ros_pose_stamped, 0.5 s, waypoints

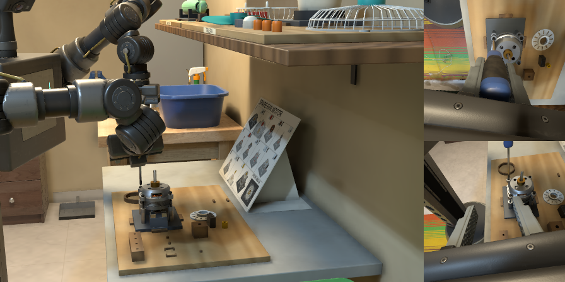R 459 -242 240, -34 81 -47, 90 42 7, 52. L 421 -33 253, 0 -1 -100, 100 9 0, 29. Base. Camera 822 -1457 558, -14 96 -22, 99 14 -1
right_pose: {position: {x: 0.4595, y: -0.2424, z: 0.2396}, orientation: {x: -0.443, y: -0.734, z: -0.303, w: 0.417}}
right_gripper: {position: 0.0521}
left_pose: {position: {x: 0.4212, y: -0.0335, z: 0.2532}, orientation: {x: 0.674, y: 0.739, z: -0.002, w: 0.005}}
left_gripper: {position: 0.0288}
base: {forward: 0.0000, left: 0.0000, turn_left: 0.000}

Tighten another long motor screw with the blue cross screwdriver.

right_pose: {position: {x: 0.4593, y: -0.2424, z: 0.2395}, orientation: {x: -0.443, y: -0.734, z: -0.303, w: 0.417}}
left_pose: {position: {x: 0.4210, y: -0.0333, z: 0.2463}, orientation: {x: 0.642, y: 0.766, z: -0.002, w: 0.005}}
left_gripper: {position: 0.0005}
base: {forward: 0.0001, left: 0.0000, turn_left: 0.000}
